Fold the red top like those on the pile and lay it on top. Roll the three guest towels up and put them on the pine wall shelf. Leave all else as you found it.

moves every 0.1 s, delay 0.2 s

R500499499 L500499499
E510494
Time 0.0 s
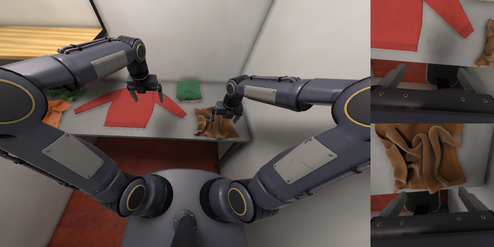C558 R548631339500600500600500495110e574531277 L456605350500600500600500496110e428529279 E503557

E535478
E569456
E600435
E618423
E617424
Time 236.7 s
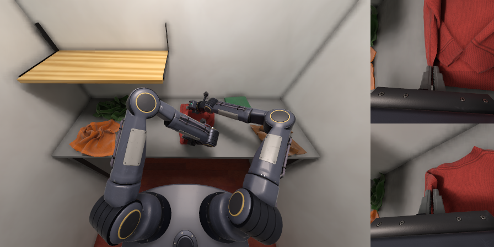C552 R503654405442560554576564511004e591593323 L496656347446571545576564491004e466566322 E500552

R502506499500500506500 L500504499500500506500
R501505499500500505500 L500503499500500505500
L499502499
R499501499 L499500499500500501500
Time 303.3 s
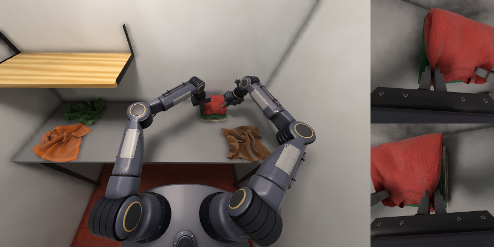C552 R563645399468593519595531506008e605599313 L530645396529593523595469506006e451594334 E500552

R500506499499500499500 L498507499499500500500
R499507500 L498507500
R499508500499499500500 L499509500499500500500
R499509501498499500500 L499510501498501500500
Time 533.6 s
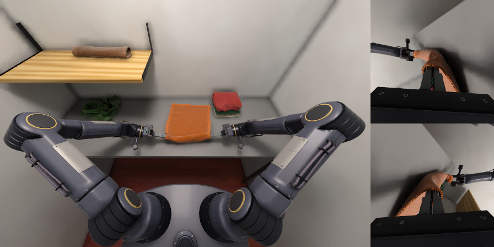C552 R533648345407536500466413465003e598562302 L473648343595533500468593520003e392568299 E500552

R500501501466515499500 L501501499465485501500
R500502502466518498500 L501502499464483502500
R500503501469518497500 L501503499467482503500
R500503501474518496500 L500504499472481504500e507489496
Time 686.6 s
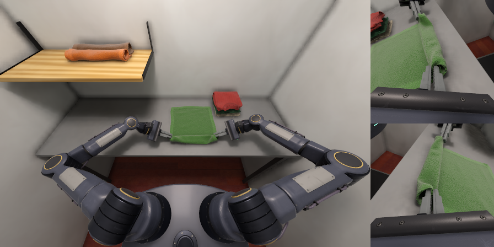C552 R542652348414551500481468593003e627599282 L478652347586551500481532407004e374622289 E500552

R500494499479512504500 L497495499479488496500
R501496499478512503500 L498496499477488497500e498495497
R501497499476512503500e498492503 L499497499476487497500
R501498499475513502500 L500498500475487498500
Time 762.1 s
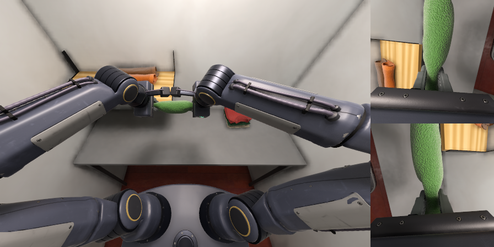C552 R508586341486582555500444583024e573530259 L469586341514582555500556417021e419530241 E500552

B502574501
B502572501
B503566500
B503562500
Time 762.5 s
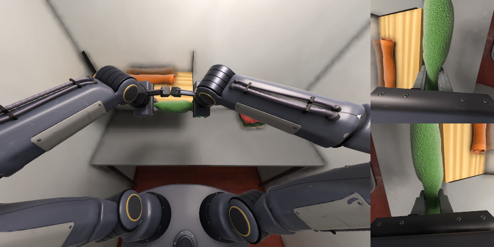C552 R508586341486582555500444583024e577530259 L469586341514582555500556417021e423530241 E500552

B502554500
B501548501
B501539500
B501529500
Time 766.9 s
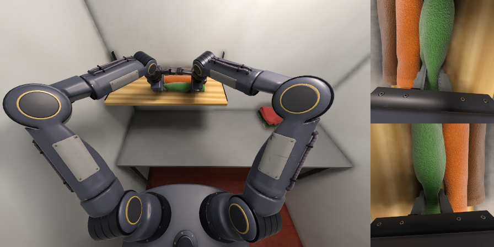C552 R509601394486584553501447585032e564542301 L469601395515584552500553415035e418546298 E500552

R500498495496500500518 L501499493495500501513
R500497495497500499500 L501497494
R500499493496500499513 L501499494496500500512
R500498495 L500497495
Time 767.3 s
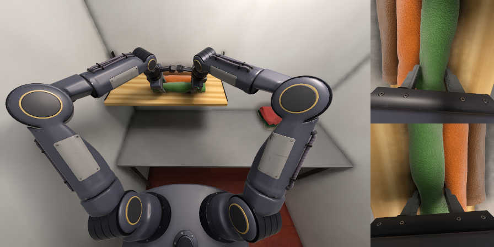C552 R509600393487586549500451587058e563543301 L469600393514586549499549413058e419546299 E500552

R499499495498500500503 L501499495498500500503
R499498496 L501497496
R500497497 L501496497
R501494497 L500494497
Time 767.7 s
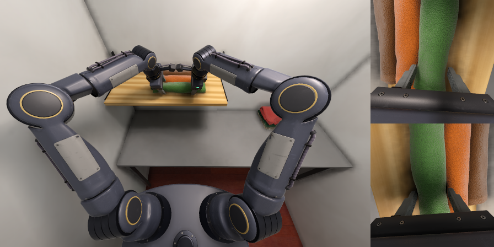C552 R509600392487587547500453588066e563543301 L469600392514587547499547412066e419546299 E500552

R501492496500500501503 L500492496500500500503
R500488495 L500487494
R501484494500500500500 L500483493
R501478492 L500479492
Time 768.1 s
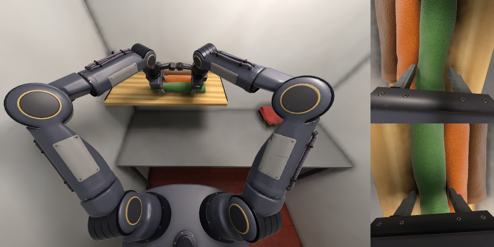C552 R509596391486587547501453588069e564542300 L469596391514587547499547412069e419545297 E500552

R501475490500500500503 L499476491500500500503
R501471489 L499471489
R502468488 L498468488
R502477491 L499477491
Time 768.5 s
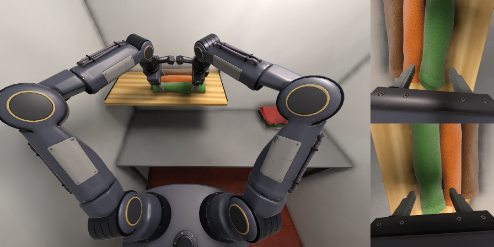C552 R509585387486587546501453588072e564540297 L469586387514587547499547412072e419543294 E500552

R501490495
L500499499
hold
R501499498500500500505 L500499498500500500506
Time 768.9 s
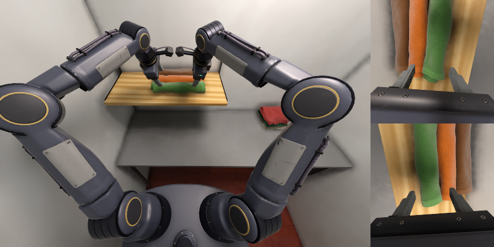C552 R510581386486588546500453588072e564539295 L469581386514587547499547412072e420542293 E500552

R508498487 L496499488
R517498475501500500511 L490498475501500500511
R523497466 L486497466
R523497464501500500505 L486497464501500500506
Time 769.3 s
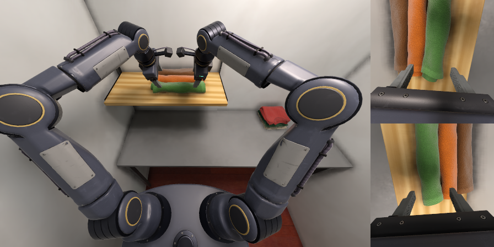C552 R514581380486587547501453588083e567537290 L466581380514587547499548412083e418540287 E500552

R524499465 L485498465
R523499467500500500506 L486499467500500500505
R523498466501500500500 L486498467501500500500
R523498465501500500505 L485498465501500500506
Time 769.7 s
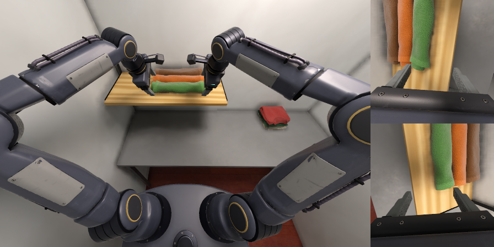C552 R522581368486587548501452588094e574532275 L461580368514587548500548412094e415534271 E500552

R524498465 L486497465
R524498466500500500506 L486498466500500500505
R524498466 L485499467
R522498467501500500500 L486498467501500500500
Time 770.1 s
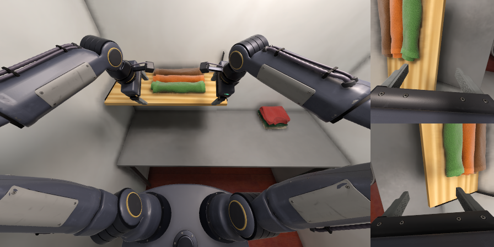C552 R533580352486586549501451587105e578530257 L454580353514586549500550413105e419530252 E500552

R515499477 L490498477
R507499489 L496499489
hold
R499500501
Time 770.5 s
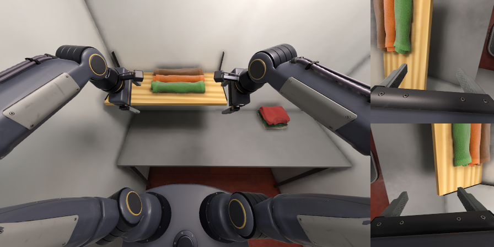C552 R538579345486585550501450586105e578530245 L451579346514585550500550414105e425529240 E500552

hold
hold
hold
hold
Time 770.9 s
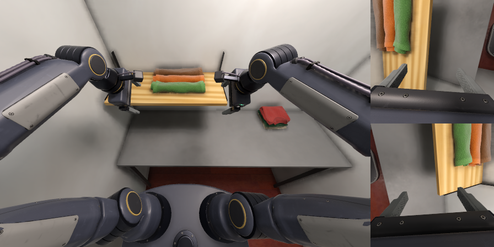C552 R538580345486586550501450587105e578530244 L451580346514586550500550413105e425529240 E500552

hold
hold
hold
hold
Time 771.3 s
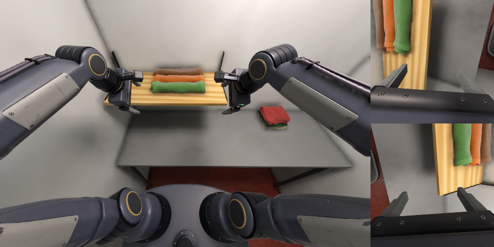C552 R538580345486586550501450587105e578530244 L451580346514586550500550413105e425529240 E500552

hold
hold
hold
hold
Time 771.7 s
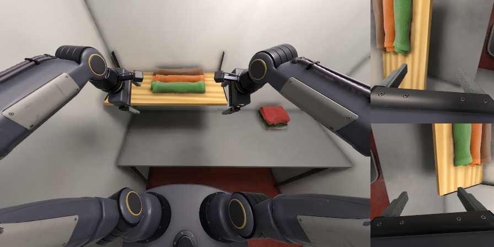C552 R538580345486586550501450587105e578530244 L451580346514586550500550413105e425529240 E500552

done
